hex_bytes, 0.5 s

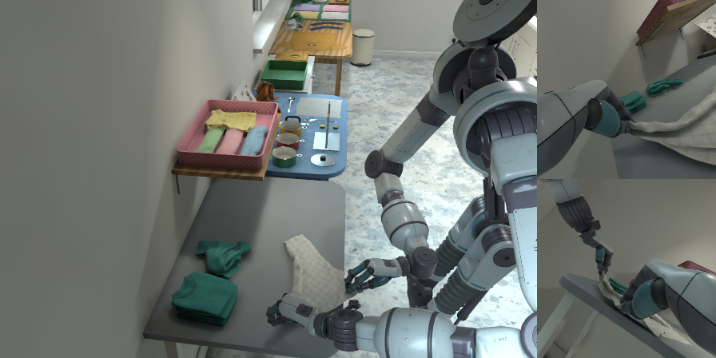R 258 1121 1032, -75 64 -14, -63 -77 -9, 0, tips 20 53 153, 29 65 155, 6 61 155. L 23 1085 887, -40 84 36, 78 52 -36, 0, tips 17 -57 153, 32 -63 155, 3 -65 156. Base. Camera 1892, -1 56 83, 100 1 0

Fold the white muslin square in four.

6ED9C16FF9868DF857FFF80080080080080080080080080086D7C6684746816805FFF800800800800800800800800800800800800
